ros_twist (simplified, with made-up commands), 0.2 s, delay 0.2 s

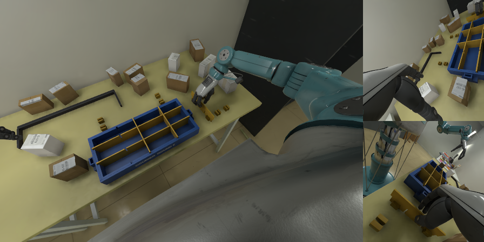R 436 -350 55, -1 0 -100, 0 100 0, 16, tips 15 31 124, 21 62 125, 4 62 126. L 468 310 216, 0 0 -100, -86 50 0, 96, tips 15 12 123, 21 -106 124, 4 -106 125. Base. Head -31 58. Camera 109 -36 604, 45 -27 -85, -52 -86 0

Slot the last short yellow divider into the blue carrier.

right_twist: {linear: {x: 0.002, y: 0.000, z: -0.001}, angular: {x: 0.00, y: 0.00, z: 0.00}}
right_gripper: {position: 0.012}
right_thumb: {thumb_x: 0.001, thumb_y: 0.016, thumb_z: 0.000}
right_index: {index_x: 0.000, index_y: -0.016, index_z: 0.000}
right_middle: {middle_x: 0.000, middle_y: -0.015, middle_z: 0.000}
left_twist: {linear: {x: 0.000, y: 0.000, z: 0.000}, angular: {x: 0.00, y: 0.00, z: 0.00}}
left_gripper: {position: 0.096}
left_thumb: {thumb_x: 0.000, thumb_y: 0.000, thumb_z: 0.000}
left_index: {index_x: 0.000, index_y: 0.000, index_z: 0.000}
left_middle: {middle_x: 0.000, middle_y: 0.000, middle_z: 0.000}
cmd_vel: {linear: {x: 0.000, y: 0.000}, angular: {z: 0.00}}
head: {pan: 0.00, tilt: 0.00}
